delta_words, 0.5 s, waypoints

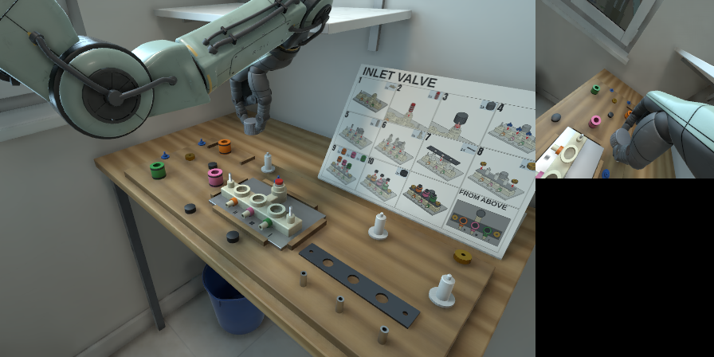R -38 258 672, 0 100 0, -67 0 75, 16, tips 20 32 149, 20 81 150, 8 54 76, -14 52 67. Base. Camera 448, -1 52 86, 100 2 0

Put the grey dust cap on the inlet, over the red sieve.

R right 52 down 51 near 59 ccw 8 close 15t500506498i500493498m500500500r500500500 B500500500
